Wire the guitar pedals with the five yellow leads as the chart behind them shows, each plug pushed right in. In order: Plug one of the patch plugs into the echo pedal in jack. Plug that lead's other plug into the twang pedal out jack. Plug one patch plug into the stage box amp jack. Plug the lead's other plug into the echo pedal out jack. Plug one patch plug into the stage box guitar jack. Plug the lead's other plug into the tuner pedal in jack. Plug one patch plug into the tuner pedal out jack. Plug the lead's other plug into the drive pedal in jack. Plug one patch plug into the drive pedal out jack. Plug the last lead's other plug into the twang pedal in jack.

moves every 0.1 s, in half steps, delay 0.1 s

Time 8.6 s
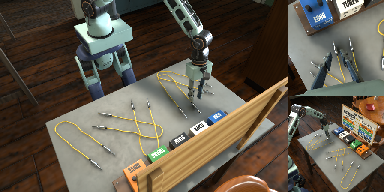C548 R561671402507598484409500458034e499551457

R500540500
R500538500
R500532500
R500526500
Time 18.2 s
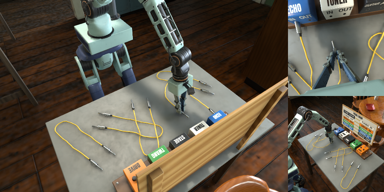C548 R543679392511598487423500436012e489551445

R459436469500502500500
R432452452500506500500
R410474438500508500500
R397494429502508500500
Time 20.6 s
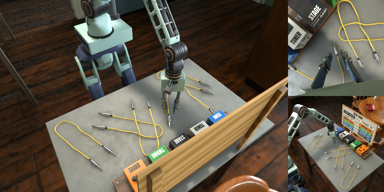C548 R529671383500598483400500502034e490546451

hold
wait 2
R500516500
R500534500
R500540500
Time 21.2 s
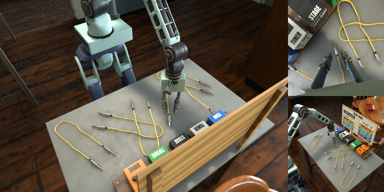C548 R529672383500599483400500502034e491547451

R500538500
R500532498
R500526498
R500516500
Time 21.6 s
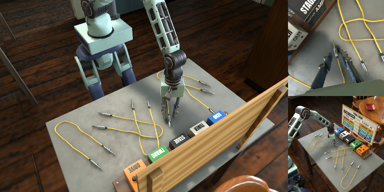C548 R529681383499599483400500502034e494552448

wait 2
R498500500500500500466
hold
R500500500
hold
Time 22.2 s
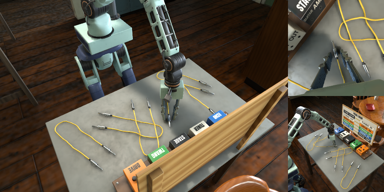C548 R528682383500599483400500502034e494553448

hold
hold
hold
hold
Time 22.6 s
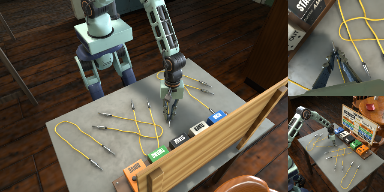C548 R529682383500599483400500502013e494553448

hold
hold
hold
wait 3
R500478500
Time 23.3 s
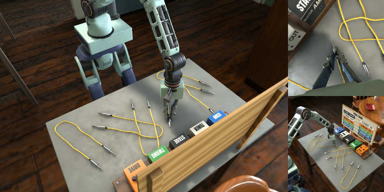C548 R529682383500599483400500502012e494553448

R498454498500498500500
R483436487500490500500
R462436473500482500500
R436452451500468500500
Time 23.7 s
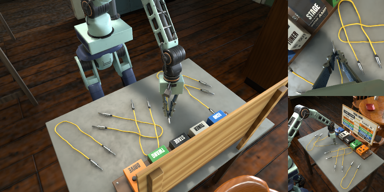C548 R526672381500598482400500497012e490548449

R414476437502454500500
R403496428502448500500
R401504426502448500500
R414514431500458500500
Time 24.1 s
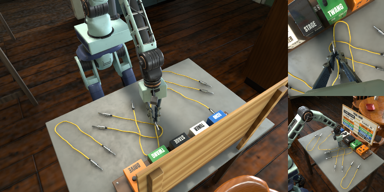C548 R507668367506599484407500465012e474543441

R430522436500470498500
R453526450498482500500
R471524462498492500500
R488516481
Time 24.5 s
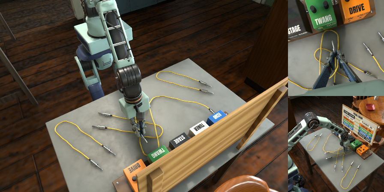C548 R494672355509599486415500447012e461549429

hold
hold
hold
hold
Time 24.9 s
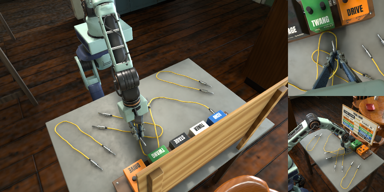C548 R493674353509598485416500446012e460551428

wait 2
R505500486
R512498471
R515498467
R515498469
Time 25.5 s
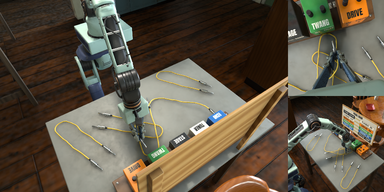C548 R494673350509599485416500446012e461553426

R514500475
R512500479
R512500479
R512500479
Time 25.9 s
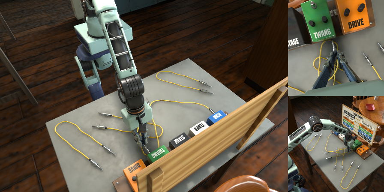C548 R498673344509599485416500447012e463559423

R514500479
R516500475
R514500475
R517500468
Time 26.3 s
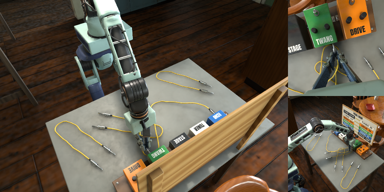C548 R500673340509599486416500446012e464563421

R517500468
R521498464
R517498466
hold
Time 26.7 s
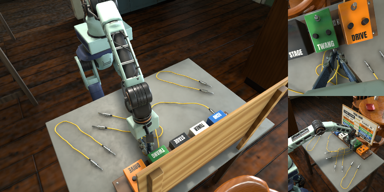C548 R503674336508599488416500446012e466570419

R503496490
R501496494
R500496496
R498496498496500498500
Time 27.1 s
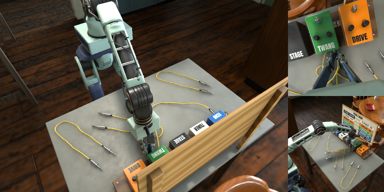C548 R503674336509599487416500446012e466569419

hold
hold
R498496498498500500514
hold
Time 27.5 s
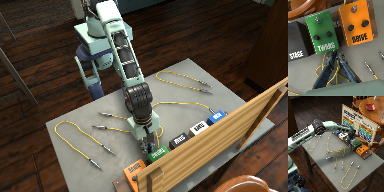C548 R503674336509599486416500446012e466568420

hold
hold
R500498502
R501480506500498498500
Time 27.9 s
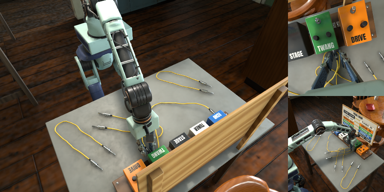C548 R502673336509598485416499446026e466567420

R499460510500492498508
R498452524500474500500
R497458538502454500500
R500474548502440500500
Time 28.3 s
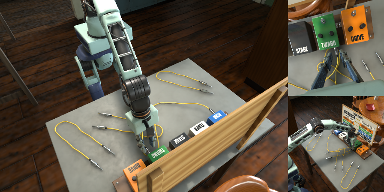C548 R502666339511598486421500439034e463561422

R502490550500434500500
R506500548500432500500
R504500548502432500500
R502500548502434500500
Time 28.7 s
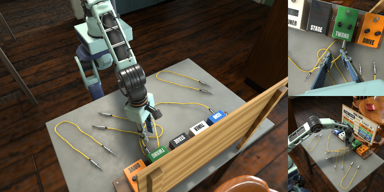C548 R503663349516598492458499409034e456554424

R504502548502434500500
R504502550502432500500
R504502550502434500500
R502500548500434500500
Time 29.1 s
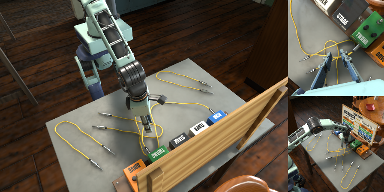C548 R503663360517598501508500400034e450552424

R502502548500434500500
R502502548502434500500
R504500548502432500500
R502502548500432500500
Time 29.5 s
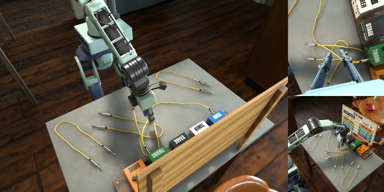C548 R504664372514599510560500420034e447551424

R502502548500434500500
R502500548502434500500
R502500548502434500500
R502502548500434500500
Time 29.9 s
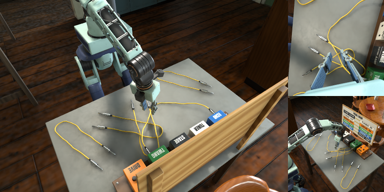C548 R504664381508599515589500454034e446551424

R502504550500434500500
R503512554502438500500
R503522558502446500500
R503530552500466500500
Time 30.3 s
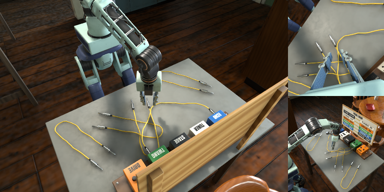C548 R505666393499598517600500506034e446550425

R501530540500484500500
R502518520
hold
R500500500500500500500
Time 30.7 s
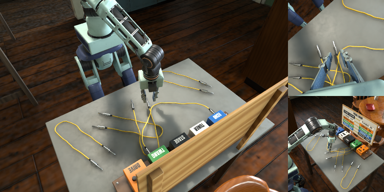C548 R505671400497599517598500517034e447550425

hold
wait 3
R495508514
R490518529
R492530523
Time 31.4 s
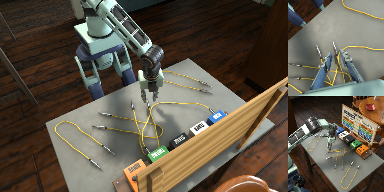C548 R505672401497599517598500517034e447550426

R495538508
R498544500502500500500
R502538496
R503526486
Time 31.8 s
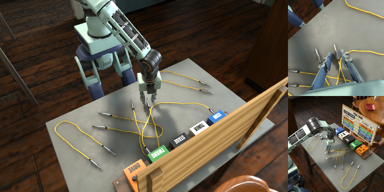C548 R504680404497598518598500517034e449554423

R504510476
R502502480
hold
hold
